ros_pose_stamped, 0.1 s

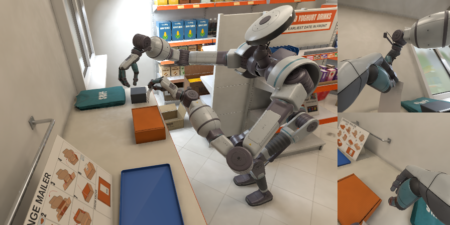R 892 -166 1029, -4 20 -98, 96 29 2, 20, tips 22 38 153, 30 78 155, 6 78 154. L 764 -179 987, 73 -62 -30, -43 -7 -90, 0, tips 17 -56 150, 31 -62 153, 5 -68 154. Base. Camera 916 999 1509, -18 -84 -52, -97 23 -3
right_pose: {position: {x: 0.8917, y: -0.1655, z: 1.0291}, orientation: {x: -0.593, y: -0.799, z: -0.068, w: 0.074}}
right_gripper: {position: 0.0201}
right_thumb: {thumb_x: 0.0215, thumb_y: 0.0376, thumb_z: 0.1533}
right_index: {index_x: 0.0298, index_y: 0.0781, index_z: 0.1548}
right_middle: {middle_x: 0.0057, middle_y: 0.0781, middle_z: 0.1544}
left_pose: {position: {x: 0.7640, y: -0.1787, z: 0.9866}, orientation: {x: -0.456, y: 0.665, z: -0.572, w: 0.155}}
left_gripper: {position: 0.0000}
left_thumb: {thumb_x: 0.0173, thumb_y: -0.0563, thumb_z: 0.1501}
left_index: {index_x: 0.0306, index_y: -0.0618, index_z: 0.1530}
left_middle: {middle_x: 0.0054, middle_y: -0.0684, middle_z: 0.1539}
base: {forward: 0.0000, left: 0.0000, turn_left: 0.000}

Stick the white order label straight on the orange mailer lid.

right_pose: {position: {x: 0.8926, y: -0.1439, z: 1.0168}, orientation: {x: -0.493, y: -0.866, z: -0.054, w: 0.062}}
right_gripper: {position: 0.0203}
right_thumb: {thumb_x: 0.0218, thumb_y: 0.0380, thumb_z: 0.1536}
right_index: {index_x: 0.0297, index_y: 0.0783, index_z: 0.1549}
right_middle: {middle_x: 0.0057, middle_y: 0.0776, middle_z: 0.1543}
left_pose: {position: {x: 0.7712, y: -0.1298, z: 0.9890}, orientation: {x: -0.458, y: 0.658, z: -0.577, w: 0.156}}
left_gripper: {position: 0.0003}
left_thumb: {thumb_x: 0.0286, thumb_y: -0.0814, thumb_z: 0.1383}
left_index: {index_x: 0.0290, index_y: -0.0435, index_z: 0.1444}
left_middle: {middle_x: 0.0064, middle_y: -0.0558, middle_z: 0.1477}
base: {forward: 0.0000, left: 0.0001, turn_left: 0.000}
